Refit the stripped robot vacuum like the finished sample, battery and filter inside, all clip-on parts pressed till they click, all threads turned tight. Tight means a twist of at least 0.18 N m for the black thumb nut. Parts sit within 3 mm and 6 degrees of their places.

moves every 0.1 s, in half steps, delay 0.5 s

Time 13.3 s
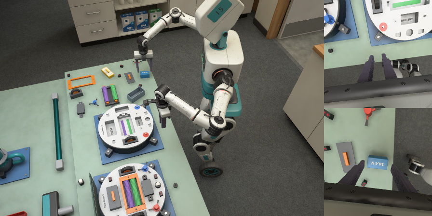C550 R466847629500600500600500510084e523761674 L498812478500600500472500596025e560762440

hold
R500498500500500500460
R500500500500500500460
R500500500500500500460
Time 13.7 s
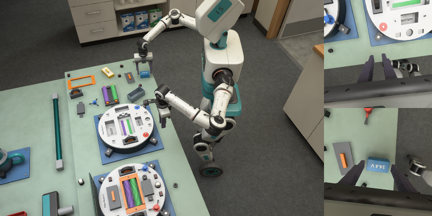C550 R466854629500600500599500511084e522763673 L498812478500600500472500596025e560761440

R500500500500500500460
R500500500500500500490
R500500500500500500490
R500496500500500500490
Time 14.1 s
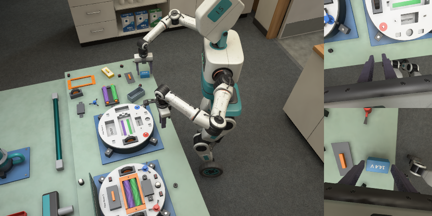C550 R466854629500600500599500511077e522763673 L498812478500600500472500596025e560761440

R500476500
R500450500
R500428500
R500412500
R499406498
R500410500
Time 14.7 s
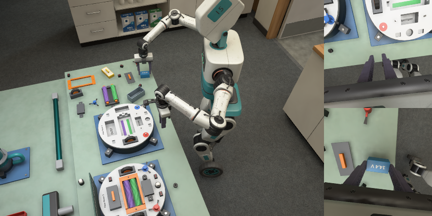C550 R466853629500600500599500511069e522762674 L498812478500600500472500596025e560761440

R500418500
R500428500e508464495
R500446500
R500466500
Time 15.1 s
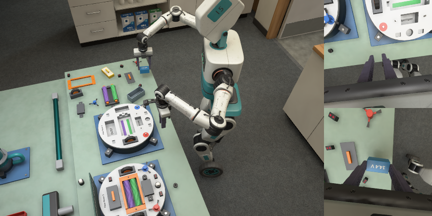C550 R466836629500600500599500511069e525754675 L498812478500600500472500596025e560761440

R500484500
hold
hold
hold
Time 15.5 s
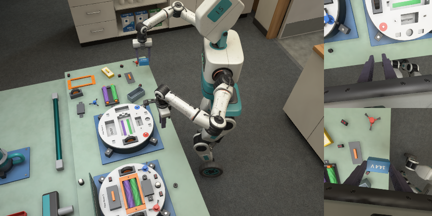C550 R466819630500600500599500511069e526747674 L498812478500600500472500596025e560762440

B500500504
B500500512
B500500521
R499498496 L502500499 B500500530
L503500498 B500500538
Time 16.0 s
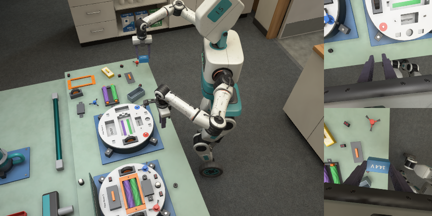C550 R466816629500600500599500511069e526746674 L498812478500600500472500596025e560762440

B500500545
B500500552
B500500558
B500500564
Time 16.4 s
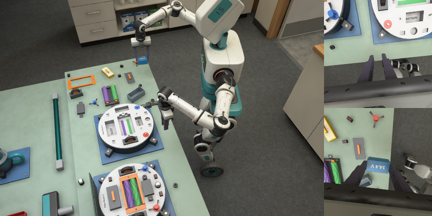C550 R463816621500600500599500517069e520746669 L504812472500600500466500594025e568762438

B500500569
R501498497 L502500499 B500500573
B500500575
B500500578
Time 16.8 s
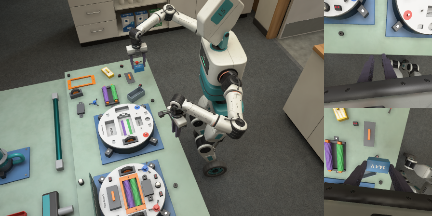C550 R457816599500600500595500532069e506746656 L521812459500600500452500588025e590762435

R500498500498498501500 B500500580
B500500580
R500498500500500500500 B500500579
B500500578
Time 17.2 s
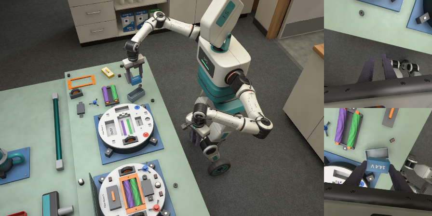C550 R455816567500600500585500552069e490746633 L549812444500600500434500575025e622762436

B500500576
B500500573
B500500568
R499500503 B500500563
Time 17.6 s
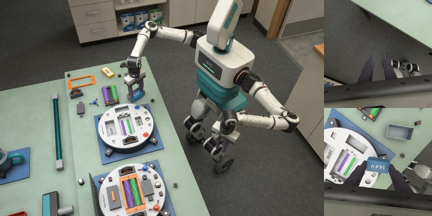C550 R461816531500600500569500572069e479746604 L582812436500600500417500556025e655762446

B500500558
B500500552
B500500544
B500500536
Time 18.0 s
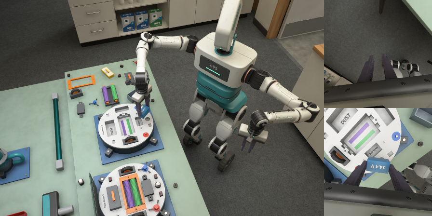C550 R474816501500600500551500586069e475746576 L614812436500600500407500536025e682762462

R498498501 L497500499 B500500529
B500500521
B500500512
R498498501 L498500501 B502500502
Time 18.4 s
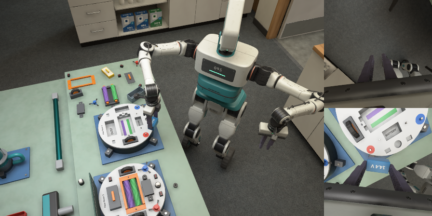C550 R487816482500600500536500593069e476746556 L636812440500600500402500520025e699762477

B509500489
B521499473
R496502498 L497502495 B533499458
R494504499 L494502494 B544498446
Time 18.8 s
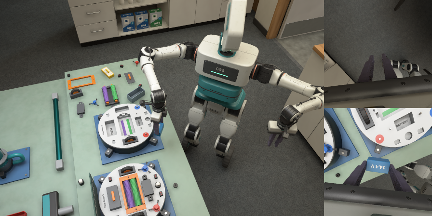C550 R493816475500600500530500595069e477746548 L645812443500600500401500514025e705762484

R497502502502502499500 B551497437
R498500501 B554497433
B553497433
B550497437
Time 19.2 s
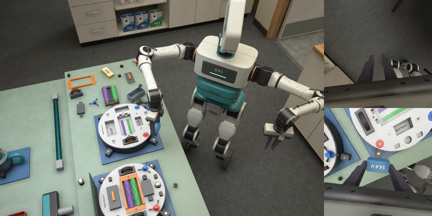C550 R482816476500600500537500593069e471746550 L630812433500600500402500521025e694762469

B543497445
B534498458
B522499473
R504496499 L506498501 B509500488
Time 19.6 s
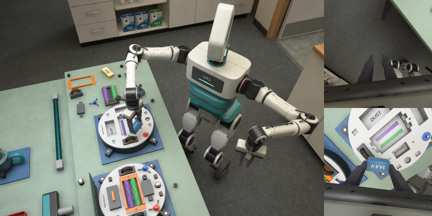C550 R456816481500600500553500585069e460746555 L594812411500600500407500538025e668762441

R506496498
L506498501
hold
R497500499
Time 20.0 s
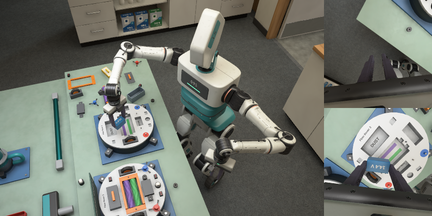C550 R432817489501600500566499575069e447746563 L558812398501600500415500552025e630761412

hold
hold
R519504511500480500500
R540510524500460500500
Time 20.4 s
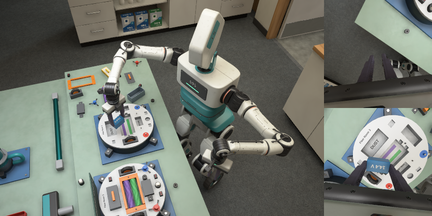C550 R433816489500600500566500575069e448746562 L558812399500600500415500553025e630762412

R557514537500442500500
R571518542500430500500
R575520544500424500500
R575520544501426497500e497508540
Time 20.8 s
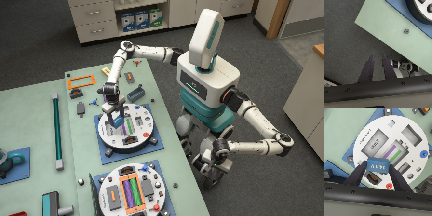C550 R434817490500600500562500579069e447746564 L558812398500600500415500553025e630762412

R568524542502432496500e499504532
R556526535502444499500
R535530520502466499500
R514530507502486499500
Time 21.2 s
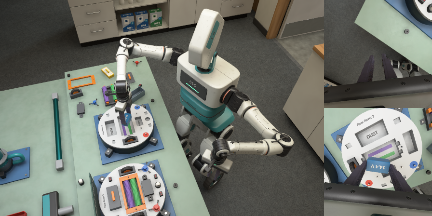C550 R447820497499600500523501597069e446748571 L558812398500600500415500553025e630762412

R504518502
hold
R500498500
hold
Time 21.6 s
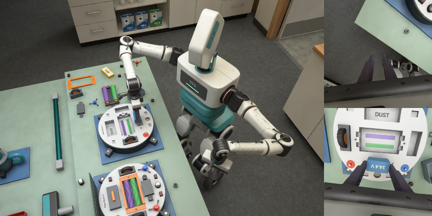C550 R461827506500600500474500597069e446750579 L558812398500600500415500553025e630762411

R499500498
R500506500
R502512499
R500516500
R500516500
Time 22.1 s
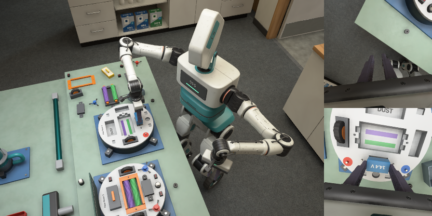C550 R461829506500600500473500596069e445751579 L558812398500600500415500553025e630762412

R500516500
R500518500
R500518500
R500518500
